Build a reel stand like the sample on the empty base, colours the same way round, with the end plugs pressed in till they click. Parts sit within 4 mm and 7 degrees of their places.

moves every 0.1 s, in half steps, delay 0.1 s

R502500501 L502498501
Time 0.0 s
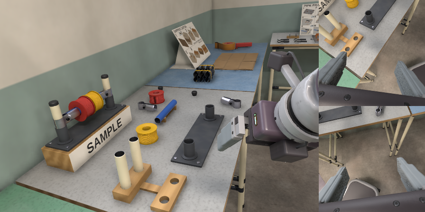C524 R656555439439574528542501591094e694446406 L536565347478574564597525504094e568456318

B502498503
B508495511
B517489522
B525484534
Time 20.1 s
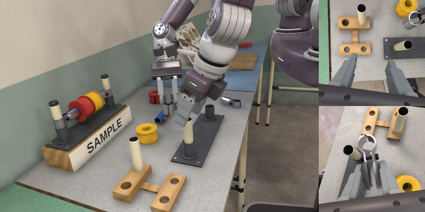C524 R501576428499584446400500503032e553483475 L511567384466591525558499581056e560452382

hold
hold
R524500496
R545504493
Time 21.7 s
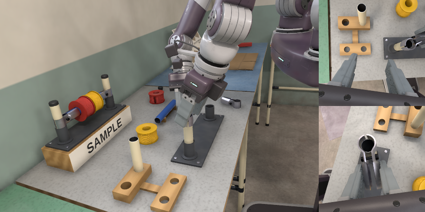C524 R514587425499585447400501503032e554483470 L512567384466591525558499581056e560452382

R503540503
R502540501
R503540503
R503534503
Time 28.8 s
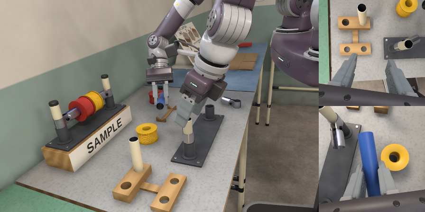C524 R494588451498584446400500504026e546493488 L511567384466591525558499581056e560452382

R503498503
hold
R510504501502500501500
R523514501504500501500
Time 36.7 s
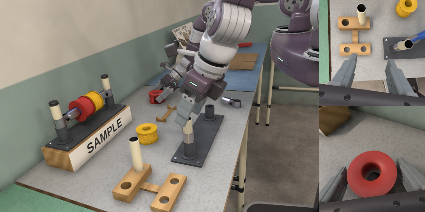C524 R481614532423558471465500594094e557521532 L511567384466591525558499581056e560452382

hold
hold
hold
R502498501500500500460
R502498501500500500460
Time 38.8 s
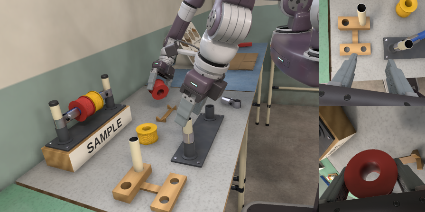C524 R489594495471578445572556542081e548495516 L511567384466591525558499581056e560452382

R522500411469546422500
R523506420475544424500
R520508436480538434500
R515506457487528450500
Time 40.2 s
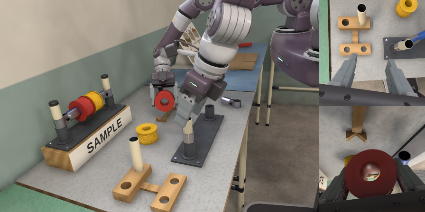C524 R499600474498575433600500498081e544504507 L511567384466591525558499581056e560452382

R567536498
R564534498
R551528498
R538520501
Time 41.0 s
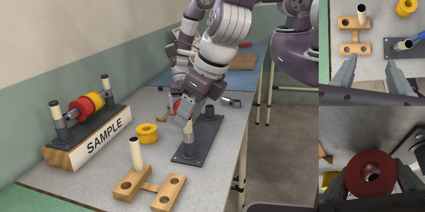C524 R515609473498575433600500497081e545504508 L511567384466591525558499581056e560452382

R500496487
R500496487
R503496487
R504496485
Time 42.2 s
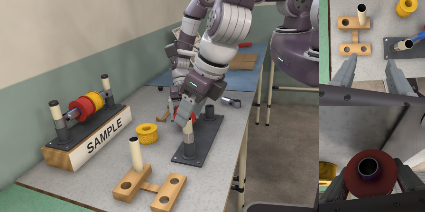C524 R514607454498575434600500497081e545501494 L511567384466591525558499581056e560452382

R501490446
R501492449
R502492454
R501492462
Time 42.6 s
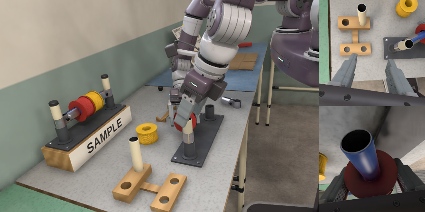C524 R514606443498575434600500497081e546500486 L511567384466591525558499581056e560452382

R502492473
R503496484498500499500
R504500493
R501502498
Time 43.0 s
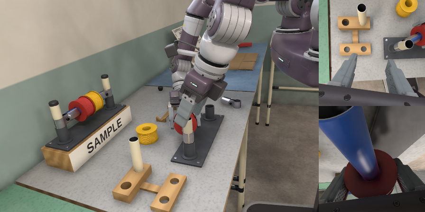C524 R514605438499575433600499497081e546501483 L511567384466591525558499581056e560452382

R502500501
hold
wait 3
R505500504
hold
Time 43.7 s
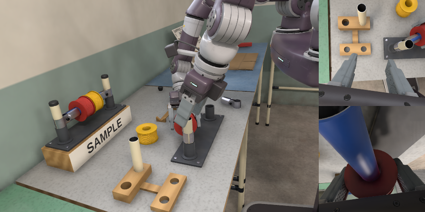C524 R514606438499575433600500497081e546501483 L511567384466591525558499581056e560452382

hold
hold
R502498501500500500514
hold
hold
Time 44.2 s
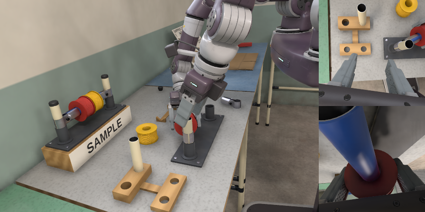C524 R514606439499575433600499497094e546501483 L511567384466591525558499581056e560452382

hold
R502488507
R503470518
R503448528499496504500
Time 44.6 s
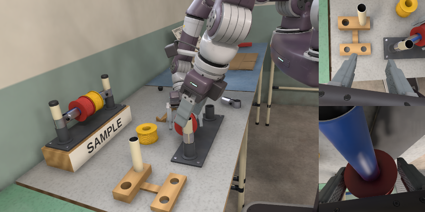C524 R514604439499575433600500497094e546499484 L511567384466591525558499581056e560452382

R499432536500492513500
R492432532501478530500
R482448522504458555500
R474466512505444572500
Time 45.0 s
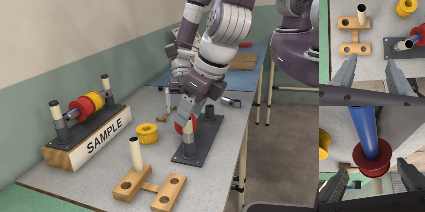C524 R512592446494574433598515508094e549487488 L512567384466591525558499581056e560452382

R468476507508442577500
R464480506512442580500
R459484505516444581500
R456488505519444581500e497504503
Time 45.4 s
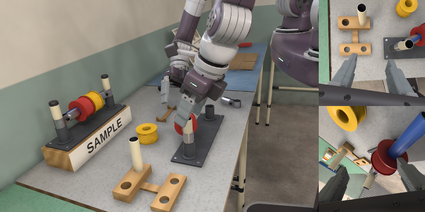C524 R505587447481572434564561548094e551486489 L511567384466591525558499581056e560452382

R454494506520444579500e493512502
R451502506523446579500e492522501
R449510505527448580500
R451516503530448580500
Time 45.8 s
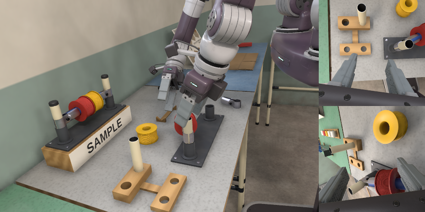C524 R494587448468568435500569572094e549490489 L511567384466591525558499581056e560452382

R452522502533448579500
R453530503534452578500
R458538504535454576500
R468536504533462567500
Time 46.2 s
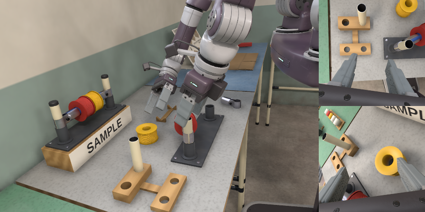C524 R484593448455562436441533574094e548501489 L512567384466591525558499581056e560452382

R479530503526474550500
R490518502516484531500
R499508502
hold
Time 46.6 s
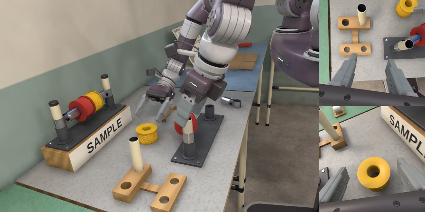C524 R480599449448558437423500563094e548507489 L511567384466591525558499581056e560452382

hold
hold
R501508498
R499518494
R497534487500500503500
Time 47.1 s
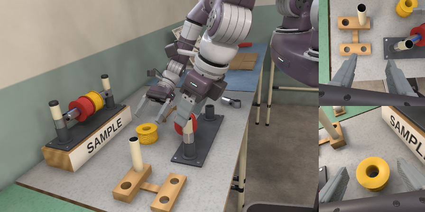C524 R479600448448558437423500564094e548510489 L512567384466591525558499581056e560452382

R493544484
R490550484
R490548484
R492538488
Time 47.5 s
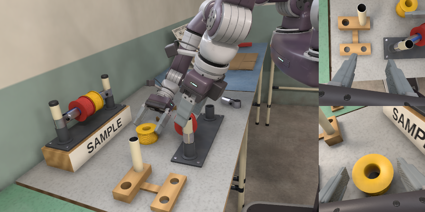C524 R477610445448557437423499563094e547521486 L511567384466591525558499581056e560452382

R496526492500502500500
R500512497
hold
hold
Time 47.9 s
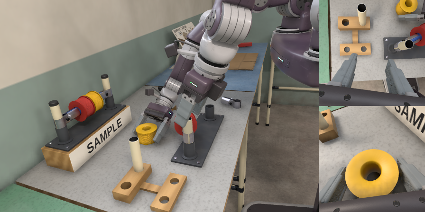C524 R476615443448558437423500564094e547526485 L511567384466591525558499581056e560452382

hold
hold
R502498501500500500460
R502498501500500500460
R502498501500500500460
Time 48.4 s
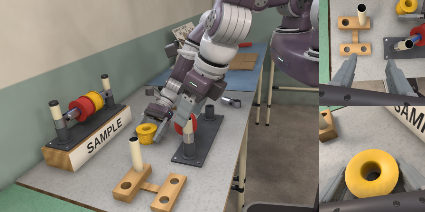C524 R476615443447558437423500564081e547526485 L511567384466591525558499581056e560452382

R502498501499500502490
R503486503497502497490
R505470504495504491490
R505456509486514476500
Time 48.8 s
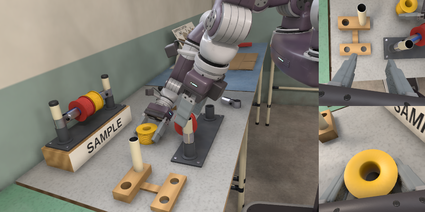C524 R476613443448557437424501565081e547523486 L511567384466591525558499581056e560452382

R512454517473530451500
R518454525463542432500
R521460531460546423500
R523464535463548420500
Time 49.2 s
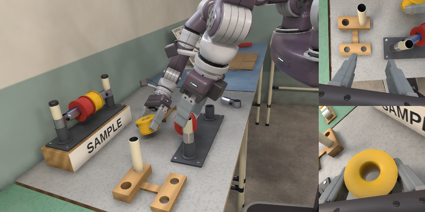C524 R478605447455562436449540576081e545511489 L512567384466591525558499581056e560452382

R524466540467550421500
R527470546470552420500
R530474548471554419500
R530478551474554419500
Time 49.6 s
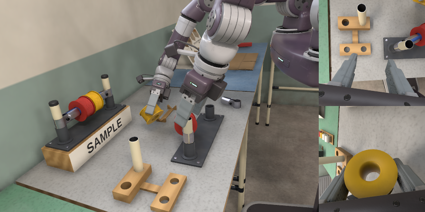C524 R483598455468569435510571570081e544503495 L511567384466591525558499581056e560452382

R530484551478554420500
R530490551481556419500
R530494551484558419500
R531500550487558419500
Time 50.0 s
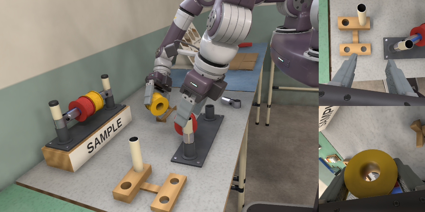C524 R489595466481573434572556541081e545501502 L511567384466591525558499581056e560452382

R530504546490556419500
R523506538494550430500
R517506527496540445500
R511504515498524465500
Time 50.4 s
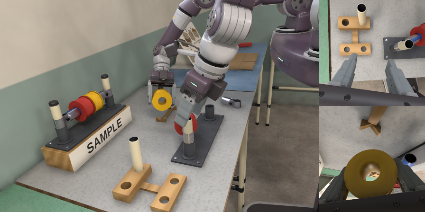C524 R494596474495574433599511504081e544504507 L511567384466591525558499581056e560452382

R508500506500510484500
hold
hold
hold
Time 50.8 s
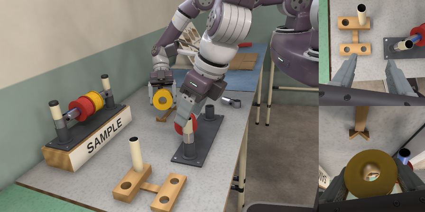C524 R495597475498575433600500497081e544505507 L512567384466591525558499581056e560452382

R521512499
R543526499499498502500
R562538497
R571542496499496502500
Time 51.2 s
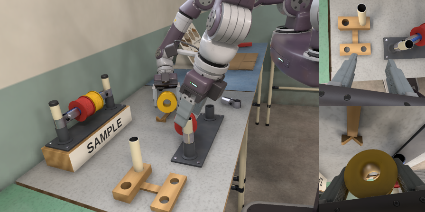C524 R502602475498574433600500497081e545504508 L511567384466591525558499581056e560452382

R566542495
R554532498498496499500
R535520498
R520510498
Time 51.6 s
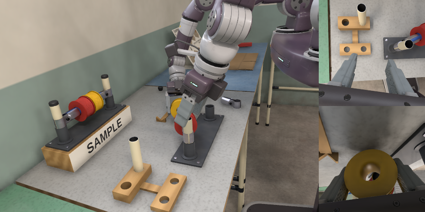C524 R513609474500573432600500500081e545505508 L512567384466591525558499581056e560452382

R508502494
R503496490
R502494488
R503496487
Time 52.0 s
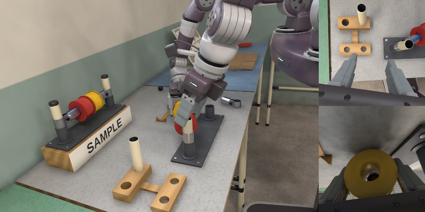C524 R514609472500574432600500500081e545505507 L511567384466591525558499581056e560452382

R502496486
R502496486
R501494483
R502494478
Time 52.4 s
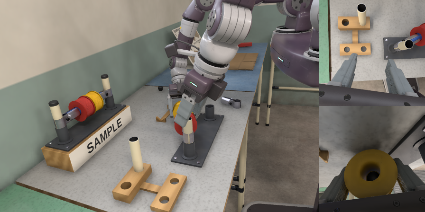C524 R514609468500574432600500500081e545505505 L511567384466591525558499581056e560452382

R503494469
R504494461
R503492459
R503492456
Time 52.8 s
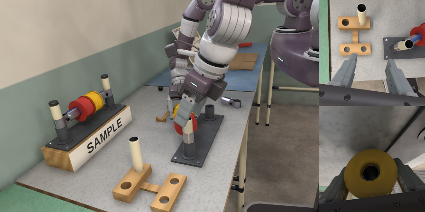C524 R514608461500574432600500500081e545504499 L511567384466591525558499581056e560452382

R502492457
R502492463
R502492473
R503494481
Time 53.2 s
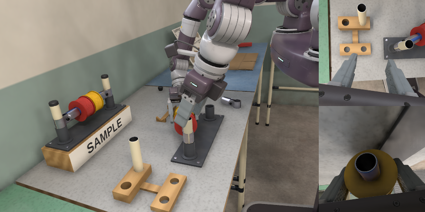C524 R514607453500574432600500500081e545503493 L511567384466591525558499581056e560452382

hold
hold
R502498501
hold
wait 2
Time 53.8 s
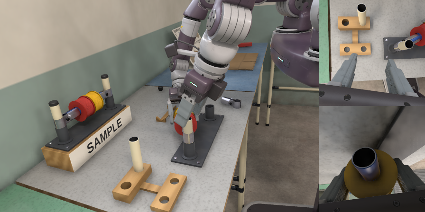C524 R513607451500574432600500500081e545502492 L511567384466591525558499581056e560452382

R503498497
R503496490
R502496488
R502496491
hold
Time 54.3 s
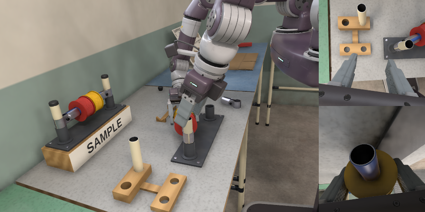C524 R513607449500574432600500500081e545502491 L511567384466591525558499581056e560452382

R503498500
R502502504
R502504507
hold
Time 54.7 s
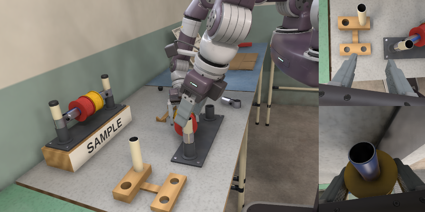C524 R513607449500574432600500500081e545503491 L511567384466591525558499581056e560452382

hold
hold
R503498503500500500514
hold
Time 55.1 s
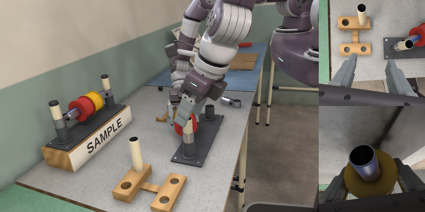C524 R514607450500574432600500500092e545503491 L511567384466591525558499581056e560452382

hold
hold
R502490507
R503472515
R504450527
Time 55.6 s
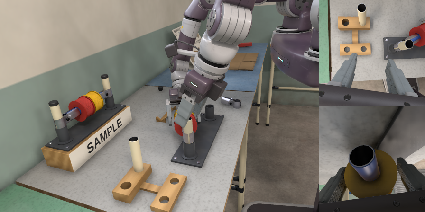C524 R514606451500574432600500500094e545501492 L511567384466591525558499581056e560452382

R505432538501504498500
R513434544503522490500
R527448546505550475500
R543464549508570465500
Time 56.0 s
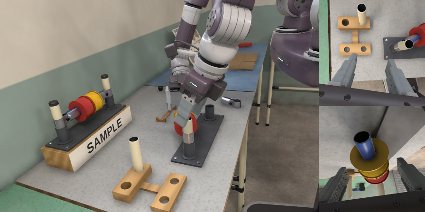C524 R515594458495575434599496488094e549487497 L511567384466591525558499581056e560452382

R556476552509582461500
R567486554511586459500
R578494557511588459500
R587502562511588462500e530458504
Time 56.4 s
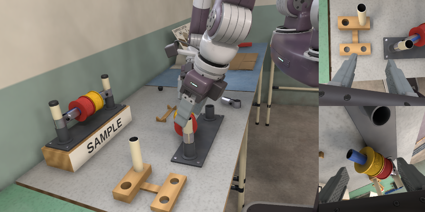C524 R527589469481582446571474435094e557474499 L512567384466591525558499581056e560452382

R593512567514590465500e527470502
R596520569517590467500e521482494
R597526568520592473500
R597530565522592477500
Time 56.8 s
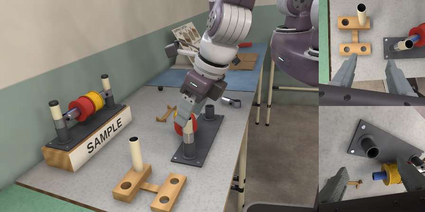C524 R545592482474592470510472405094e562470499 L512567384466591525558499581056e560452382

R596536567525592482500
R588540563527590489500
R575540557531584494500
R560534547530570499500
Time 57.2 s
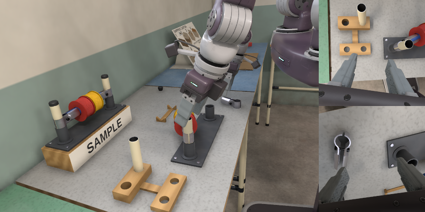C524 R564600494475597503447489416094e561478489 L512567384466591525558499581056e560452382

R543524533524552502500
R526514519516532503500
R514506509
R505502504
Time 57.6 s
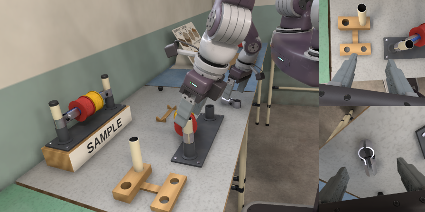C524 R571604500479595525423500436094e560485479 L511567384466591525558499581056e560452382

hold
hold
hold
hold
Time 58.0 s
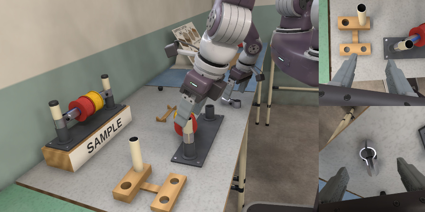C524 R571604500479595525423500437094e560485479 L511567384466591525558499581056e560452382

R503500500
hold
R502500501
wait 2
R497498510500500500464
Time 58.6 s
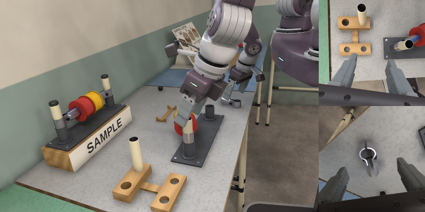C524 R571604500479595525423500437094e560485479 L511567384466591525558499581056e560452382

R492498519
R485504527
R486512530
R487524525
